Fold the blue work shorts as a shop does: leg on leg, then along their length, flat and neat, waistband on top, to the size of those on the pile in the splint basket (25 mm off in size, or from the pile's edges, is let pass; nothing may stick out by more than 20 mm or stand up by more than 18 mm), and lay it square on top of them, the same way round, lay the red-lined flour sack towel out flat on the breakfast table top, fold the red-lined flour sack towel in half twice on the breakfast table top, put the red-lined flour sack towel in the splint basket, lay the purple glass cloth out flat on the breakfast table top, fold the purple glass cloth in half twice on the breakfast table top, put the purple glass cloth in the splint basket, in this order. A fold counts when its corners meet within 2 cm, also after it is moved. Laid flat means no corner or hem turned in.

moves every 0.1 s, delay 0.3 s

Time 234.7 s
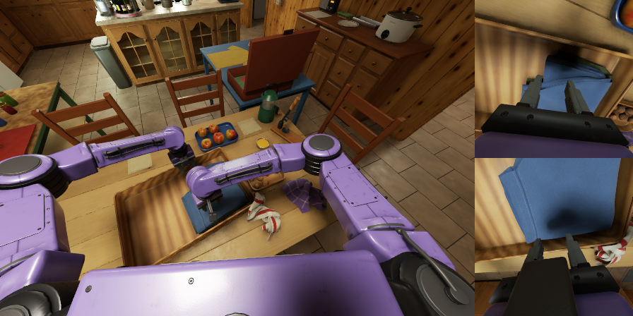C555 R474657305499600501585500552047e553584314 L439659348500600500584500555047e389574289

R551486516500506499500e551487492 L496482482500495500500
R552487515500505500500e551488488 L496484481499495500500
R552488514500505500500e551490484 L496484481499495500500
R552489513500505499500e551490481 L496485481500495500500
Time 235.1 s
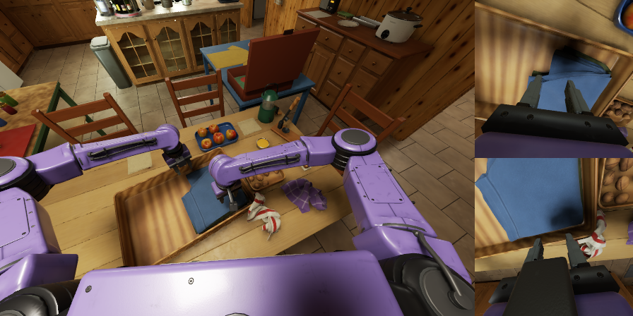C555 R491651311500600500589500546047e571579315 L438652342500600501580500560047e384570285

R553490513500505499500e546492478 L495486481500495500500
R553491512499505499500e547494474 L495487480500495500500
R553492512499505499500e546495471 L495488480499495500500
R553493512500505499500 L495490480499496500500
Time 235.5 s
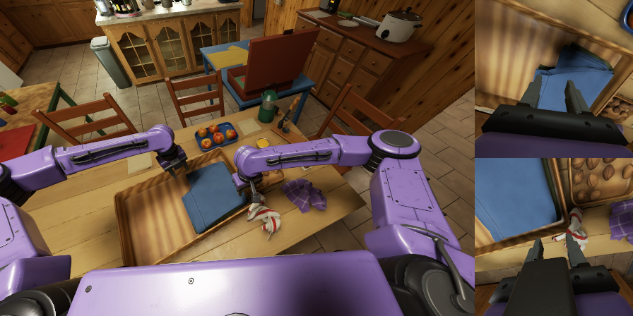C555 R509647316499600501591500541047e589575310 L436647335500600500576500565047e380567280

R553494512500505499500 L495491479499496500500
R553495511500505500500 L495492479500496500500
R553496511500505500500e533500463 L495493479500496500500
R554497510500504500500 L495494478500496500500
